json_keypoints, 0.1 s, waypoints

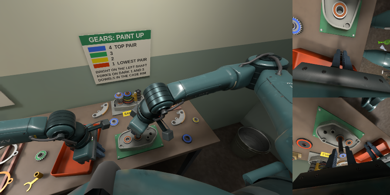R 362 -58 96, 26 24 -93, -67 74 0, 27. L 339 90 24, -2 -24 -97, -100 6 0, 9. Base. Camera 109 -22 497, 70 -20 -69, -27 -96 0
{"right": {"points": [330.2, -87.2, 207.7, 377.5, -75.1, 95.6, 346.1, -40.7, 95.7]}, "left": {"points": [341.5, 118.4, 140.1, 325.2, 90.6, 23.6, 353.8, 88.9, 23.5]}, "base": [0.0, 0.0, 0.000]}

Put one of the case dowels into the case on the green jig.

{"right": {"points": [335.6, -92.2, 229.4, 383.4, -80.4, 117.5, 352.3, -45.9, 117.5]}, "left": {"points": [341.1, 119.2, 139.9, 329.1, 90.5, 23.6, 349.0, 89.4, 23.5]}, "base": [0.5, -0.4, 0.000]}
